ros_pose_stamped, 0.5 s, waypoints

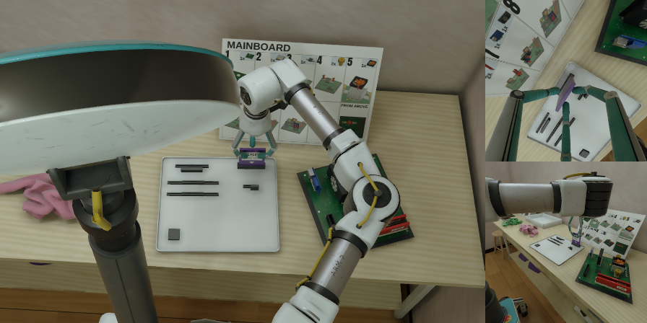R 645 -87 95, 2 0 -100, -98 -19 -2, 30, tips 0 -21 199, 18 10 200, -19 10 200. Base. Camera -145 -156 1472, 48 6 -88, 17 -98 3
pose: {position: {x: 0.6445, y: -0.0868, z: 0.0951}, orientation: {x: -0.770, y: 0.638, z: -0.007, w: 0.005}}
gripper: {position: 0.0296}
thumb: {thumb_x: 0.0000, thumb_y: -0.0214, thumb_z: 0.1994}
index: {index_x: 0.0182, index_y: 0.0103, index_z: 0.1999}
middle: {middle_x: -0.0185, middle_y: 0.0105, middle_z: 0.1997}
base: {forward: 0.0000, left: 0.0000, turn_left: 0.000}

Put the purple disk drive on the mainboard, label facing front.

pose: {position: {x: 0.6445, y: -0.0868, z: 0.0950}, orientation: {x: -0.770, y: 0.638, z: -0.007, w: 0.005}}
gripper: {position: 0.0109}
thumb: {thumb_x: 0.0000, thumb_y: -0.0120, thumb_z: 0.1994}
index: {index_x: 0.0090, index_y: 0.0048, index_z: 0.1999}
middle: {middle_x: -0.0094, middle_y: 0.0052, middle_z: 0.1997}
base: {forward: 0.0000, left: 0.0001, turn_left: 0.000}
